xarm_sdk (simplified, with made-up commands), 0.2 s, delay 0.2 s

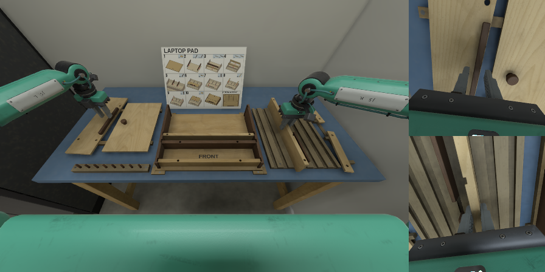R 548 -368 43, 0 0 -100, 0 100 0, 15. L 620 479 49, 0 0 -100, -7 -100 0, 29. Base. Head 0 52. Camera 131 0 506, 62 0 -79, 0 -100 0
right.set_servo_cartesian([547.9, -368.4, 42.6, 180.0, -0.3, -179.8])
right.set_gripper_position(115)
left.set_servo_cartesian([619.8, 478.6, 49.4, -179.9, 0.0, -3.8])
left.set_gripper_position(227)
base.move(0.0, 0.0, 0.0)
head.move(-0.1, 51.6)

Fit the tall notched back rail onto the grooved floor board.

right.set_servo_cartesian([555.9, -341.9, 106.0, 179.9, -0.1, -186.5])
right.set_gripper_position(0)
left.set_servo_cartesian([619.4, 478.5, 49.9, -180.0, 0.0, -3.8])
base.move(0.0, -0.1, 0.0)
